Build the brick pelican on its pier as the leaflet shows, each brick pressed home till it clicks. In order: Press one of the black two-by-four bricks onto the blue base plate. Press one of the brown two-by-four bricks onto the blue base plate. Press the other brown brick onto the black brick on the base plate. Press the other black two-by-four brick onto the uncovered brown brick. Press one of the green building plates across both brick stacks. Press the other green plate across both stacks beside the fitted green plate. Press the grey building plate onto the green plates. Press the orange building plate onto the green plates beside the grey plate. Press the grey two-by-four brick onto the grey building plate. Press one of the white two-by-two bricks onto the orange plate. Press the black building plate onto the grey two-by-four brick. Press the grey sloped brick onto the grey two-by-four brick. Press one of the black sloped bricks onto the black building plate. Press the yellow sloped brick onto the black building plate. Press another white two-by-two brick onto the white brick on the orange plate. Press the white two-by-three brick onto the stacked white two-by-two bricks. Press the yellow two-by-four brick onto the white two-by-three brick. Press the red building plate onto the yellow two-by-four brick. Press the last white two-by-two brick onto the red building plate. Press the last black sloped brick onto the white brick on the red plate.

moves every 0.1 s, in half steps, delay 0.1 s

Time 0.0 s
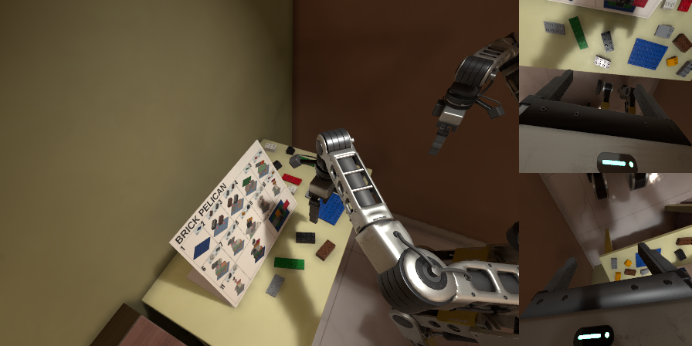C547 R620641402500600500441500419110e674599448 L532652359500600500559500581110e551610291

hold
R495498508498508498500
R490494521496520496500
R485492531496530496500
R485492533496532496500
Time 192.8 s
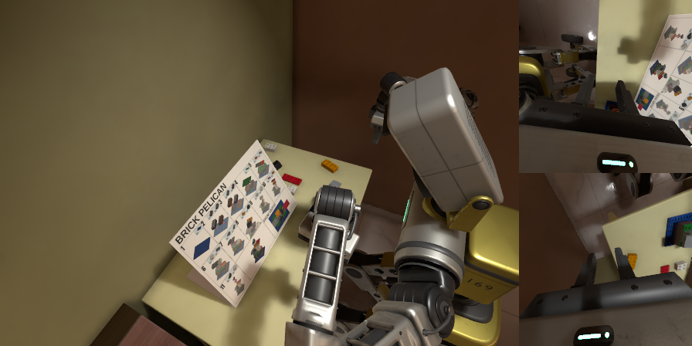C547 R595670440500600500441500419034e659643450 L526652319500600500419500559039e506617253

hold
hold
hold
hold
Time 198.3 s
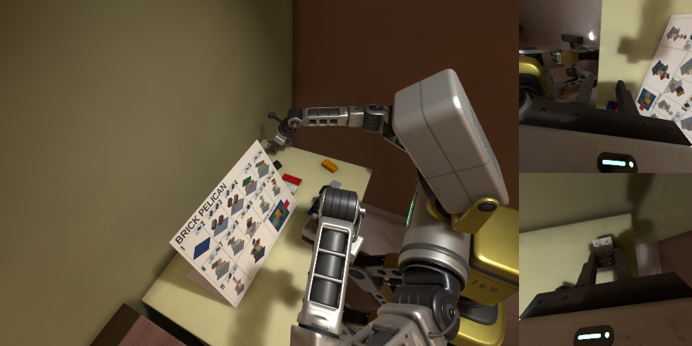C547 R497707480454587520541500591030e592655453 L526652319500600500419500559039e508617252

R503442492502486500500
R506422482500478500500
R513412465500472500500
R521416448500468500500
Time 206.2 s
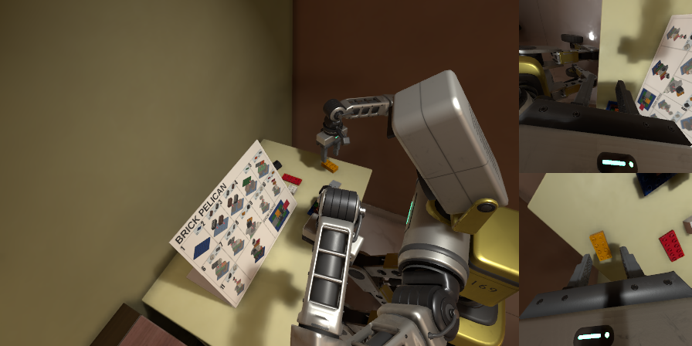C547 R554695445502600497418500442051e624649460 L526652319500600500419500559039e509618252

R501518510
hold
R500500500500500500500
hold
R500502500
R500516498
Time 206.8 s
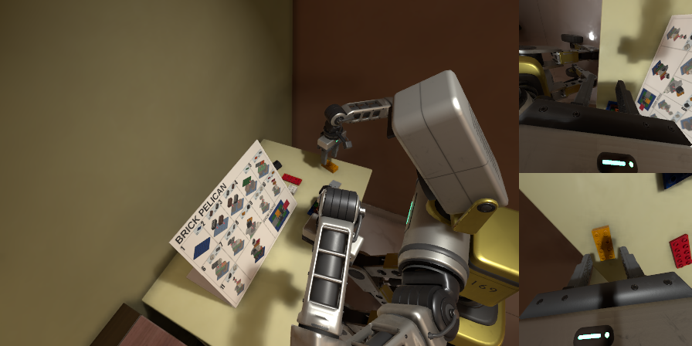C547 R555699448500600500423500436051e626650460 L526652319500600500419500559039e509618252

R502528498
R502534498e504504498
R500532500e504498500
R500524500
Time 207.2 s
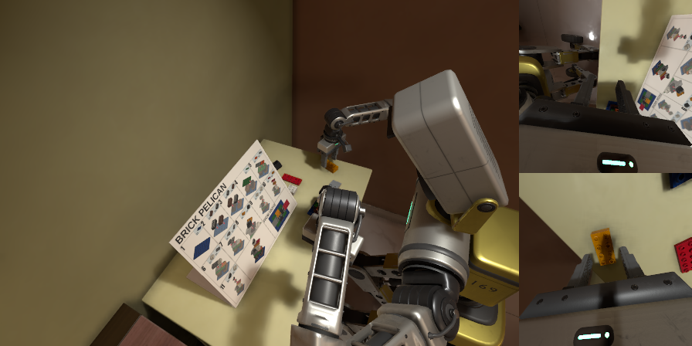C547 R555704448500600500423501436051e626652460 L526652319500600500419500559039e508617252

R500514500
hold
hold
R500500500500500500460
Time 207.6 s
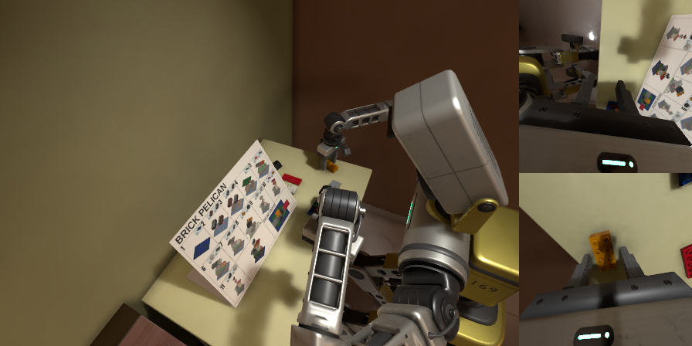C547 R555708448500600500423500436051e626651460 L526652319500600500419500559039e508618252

R500500500500500500460
R500500500500500500461
hold
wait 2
R500484500500502500500
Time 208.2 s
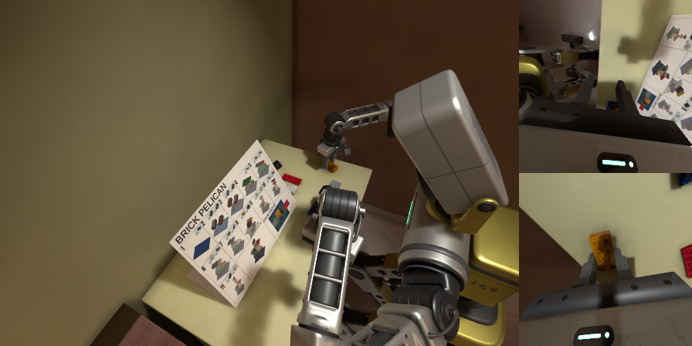C547 R555708448500600500423500436030e626651460 L526652319500600500419500559039e508618252

R500466498500506500500
R499438494500520500500
R497416490500532500500
R494402477500542500500
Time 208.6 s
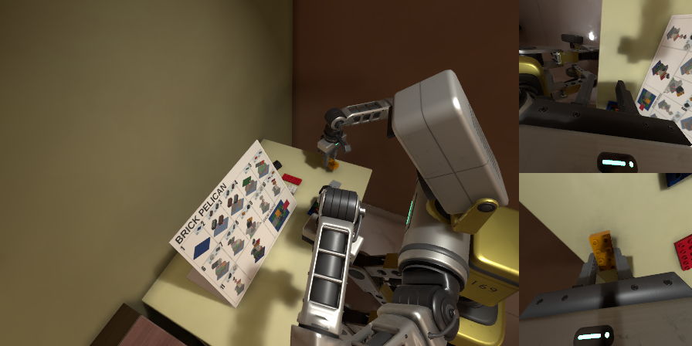C547 R555701447500600500419500441030e626650460 L526652319500600500419500559039e508618252

R489400463500548500500
R483410442500552500500
R479426424498554500500e444466497
R477446409498556500500e436458492
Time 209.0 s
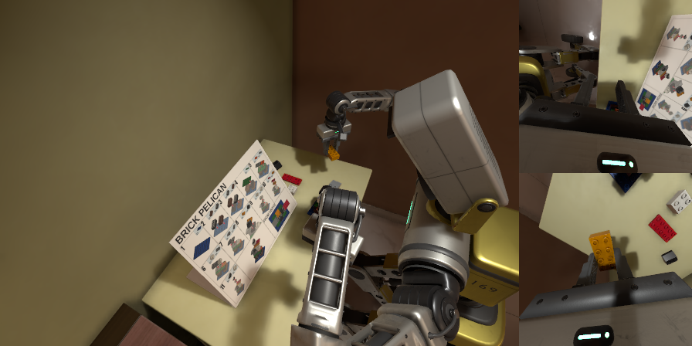C547 R553680439500600501404500472030e619644460 L526652319500600500419500559039e508618252

R473466401500558500500e435450488
R472484395500558500500e431454483
R472494393500556500500e424462477
R472502391498554500500
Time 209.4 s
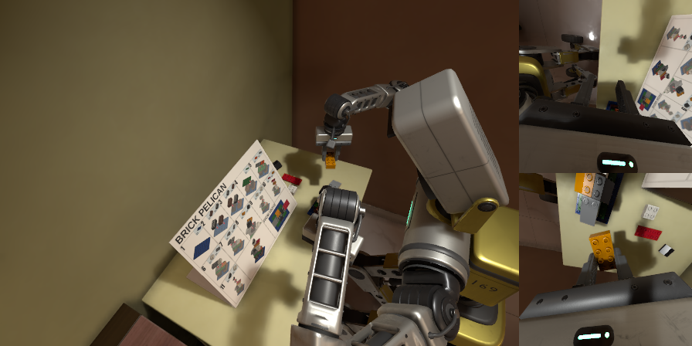C547 R547672419500600501401500512030e605635458 L526652319500600500419500559039e508617252

R472506393498552500500
R473508403500546500500
R478510418500538500500
R483514442498526502500
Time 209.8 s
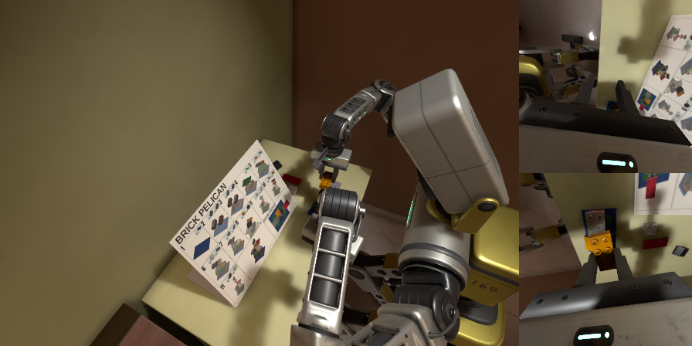C547 R542673397501600501412500547030e588630450 L526652319500600500419500559039e508617252

R491516469498516502500
R497510488
hold
R500500500
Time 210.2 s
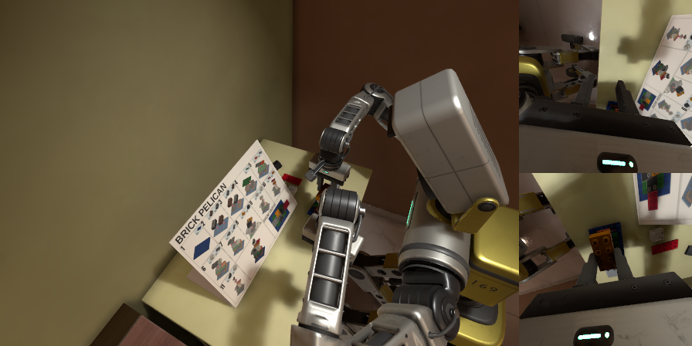C547 R540676388500600500419500559030e581630446 L526652319500600500419500559039e508617252

hold
hold
R498506500
R498512500
R498514500
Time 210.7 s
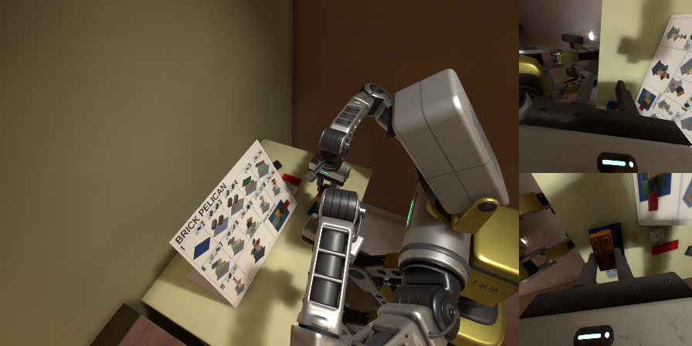C547 R539677388500600500419500558030e581630446 L526652319500600500419500559039e508617252

R500510500
R500506500
hold
hold
R500510500
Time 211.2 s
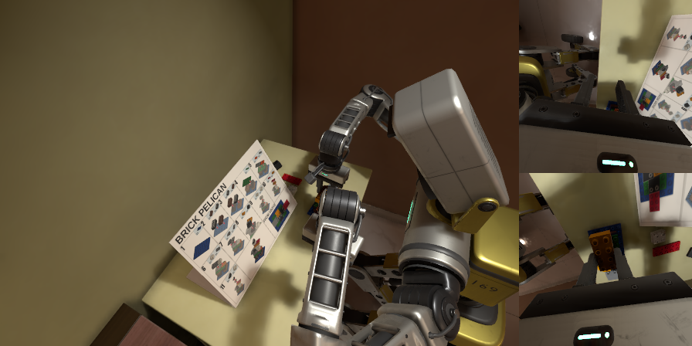C547 R539678388500600500419500558030e581631446 L526652319500600500419500559039e508617252

R500516500
R500522500
R500526500500500498500
R500530502500500496500
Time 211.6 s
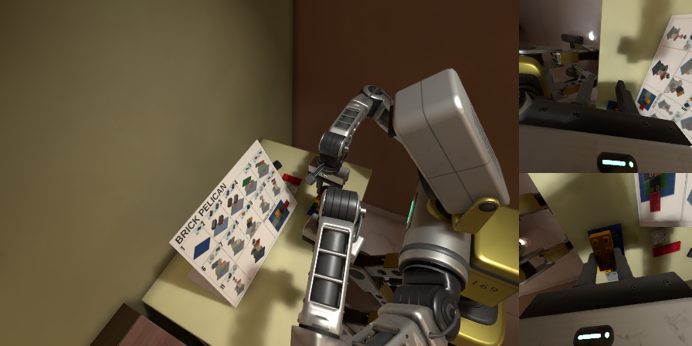C547 R539679388500600500419500558030e581632446 L526652318500600500419500559039e508617252

R500534502
R500534502500500500500
R502532502500500504500
R502518502
R500506500500500500500
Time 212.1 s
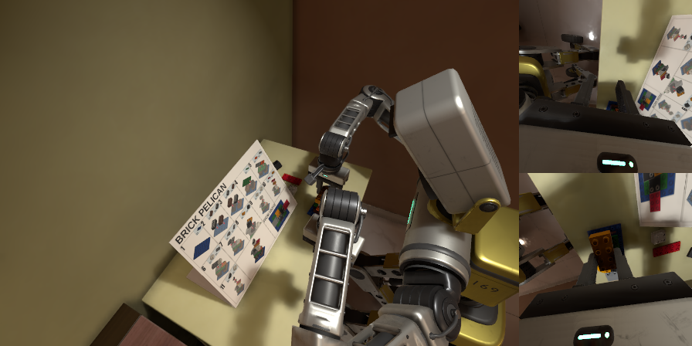C547 R539679388499600500419499558030e581632446 L527652318500600500419500559039e508617252

R500502500500500498500
R500502500500500498500
hold
hold
